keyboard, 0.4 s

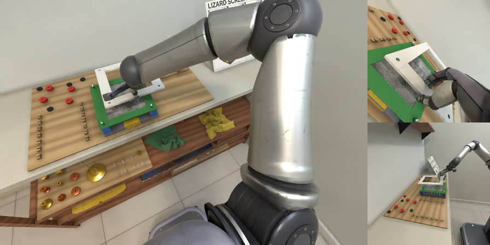R -175 409 404, -3 100 7, -44 -7 89, 24, tips 12 23 104, 21 59 106, 4 59 106, -9 35 47. Base. Head -27 56. Camera 1415, 0 83 56, 100 0 0

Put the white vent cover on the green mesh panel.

> a19 f12 s30 x15
